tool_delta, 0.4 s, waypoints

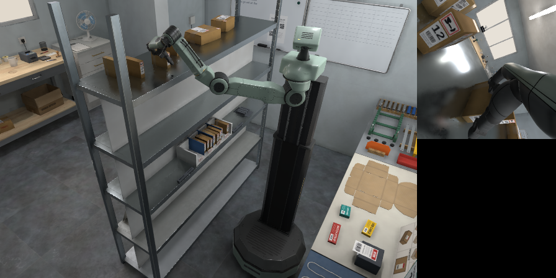R -264 619 1644, 10 84 53, -84 -22 49, 99, tips 20 -19 145, 27 50 77, 5 146 146, -13 45 71. Base. Camera 1440, 0 58 81, 100 -1 0

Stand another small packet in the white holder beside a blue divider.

R499499499500500500500t500500501i500499501m500500500r500500501
